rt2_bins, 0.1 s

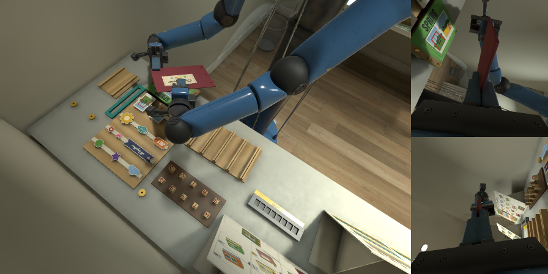R 443 -284 206, 60 75 29, 22 19 -96, 3. L 434 -162 228, -68 -68 -29, -22 -19 96, 7. Base. Camera 759 201 788, -38 -26 -89, -69 72 8

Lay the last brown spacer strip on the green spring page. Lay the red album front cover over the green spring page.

0 128 128 128 128 128 128 255 128 128 128 128 128 128 159 128 128 128
